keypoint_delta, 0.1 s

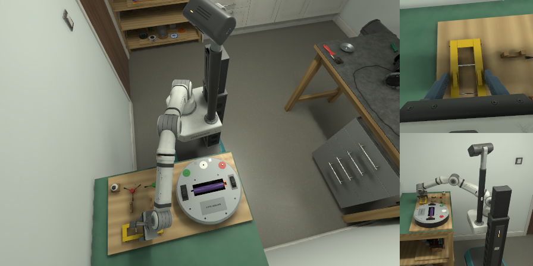R -284 1016 47, -56 82 -11, -22 -1 98, 73. Base. Camera 1930, -1 88 48, 100 1 0

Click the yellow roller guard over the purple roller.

R499501500491499539509500461
